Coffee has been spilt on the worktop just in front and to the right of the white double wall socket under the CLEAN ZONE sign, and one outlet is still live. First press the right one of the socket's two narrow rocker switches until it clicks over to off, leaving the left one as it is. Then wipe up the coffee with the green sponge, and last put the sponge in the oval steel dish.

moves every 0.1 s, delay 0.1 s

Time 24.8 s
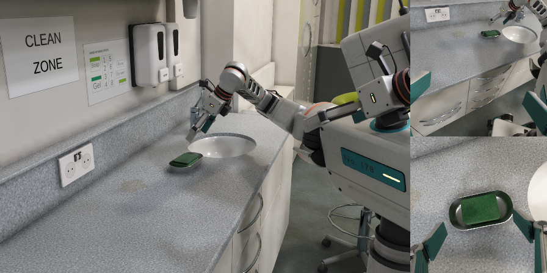C518 R490615611452585522542500591110e562600659 L566562461451553569583504556144e605595366

done
